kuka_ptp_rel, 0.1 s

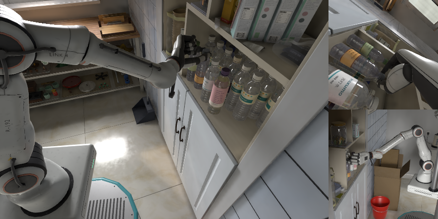R joints -29 16 112 -25 -49 -46, 688 441 208, 95 29 -5, -29 96 0, 11, tips 23 43 176, 22 88 178, 9 63 89, -14 60 80, -31 59 73. Torso joints 479. Base. Camera 440 -268 613, 7 68 -73, 100 -10 1

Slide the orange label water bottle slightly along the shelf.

PTP_REL {A1 -1.32, A2 -0.49, A3 0.51, A4 4.96, A5 1.94, A6 -4.49}
GRIP(0.0)
SET_ring({ring_x 0.4, ring_y 1.3, ring_z -0.9})
